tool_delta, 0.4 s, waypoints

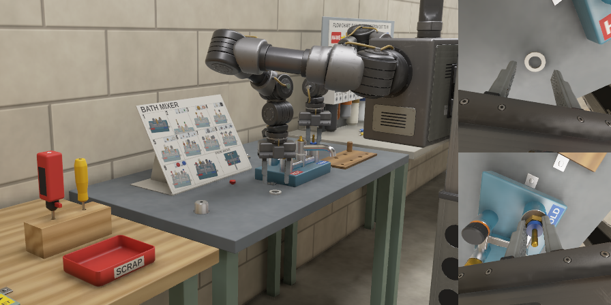R 302 384 1832, 0 100 0, 100 0 -5, 24. L 147 438 1564, 0 100 1, 100 0 8, 56. Base. Camera 1304, 0 22 98, 100 -1 0

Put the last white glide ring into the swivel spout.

R500500500500500501514 L503500524 B500500500
